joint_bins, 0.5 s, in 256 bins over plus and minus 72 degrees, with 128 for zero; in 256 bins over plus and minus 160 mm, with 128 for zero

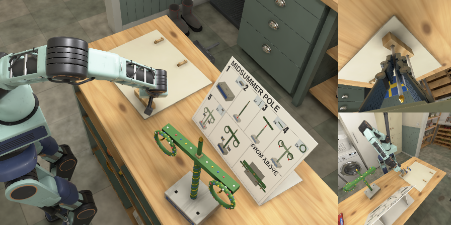R joints 62 52 45 110 -2 34 -93, 486 -62 89, 17 52 -84, -92 39 6, 6. Torso joints 401. Base. Camera 86 -904 1168, 31 53 -79, 87 -49 1

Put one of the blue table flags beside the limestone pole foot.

145 111 129 144 134 120 133 0 128 128 128 128
